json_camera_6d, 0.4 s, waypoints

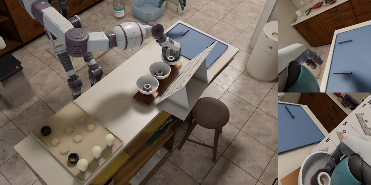R 202 -219 1693, -1 62 78, 99 12 -9, 28, tips 20 25 153, 22 90 155, 9 55 80. L 225 -596 1865, 0 63 78, -99 -11 9, 119, tips 22 22 148, 30 -138 149, 6 -138 150. Camera 1267, 0 -63 -78
{"right": {"position": [0.202, -0.219, 1.693], "rotation": [0.150, -0.773, 0.616, 0.989, 0.123, -0.086], "gripper": 0.028, "thumb": [0.020, 0.025, 0.153], "index": [0.022, 0.090, 0.155], "middle": [0.009, 0.055, 0.080]}, "left": {"position": [0.225, -0.596, 1.865], "rotation": [-0.137, 0.768, -0.625, -0.991, -0.106, 0.088], "gripper": 0.119, "thumb": [0.022, 0.022, 0.148], "index": [0.030, -0.138, 0.149], "middle": [0.006, -0.138, 0.150]}}

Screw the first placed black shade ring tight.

{"right": {"position": [0.202, -0.221, 1.694], "rotation": [0.843, -0.420, 0.337, 0.539, 0.657, -0.527], "gripper": 0.012, "thumb": [0.022, 0.032, 0.152], "index": [0.023, 0.080, 0.153], "middle": [0.009, 0.056, 0.079]}, "left": {"position": [0.224, -0.596, 1.865], "rotation": [-0.138, 0.769, -0.624, -0.990, -0.106, 0.088], "gripper": 0.119, "thumb": [0.021, 0.023, 0.148], "index": [0.030, -0.138, 0.149], "middle": [0.006, -0.138, 0.150]}}
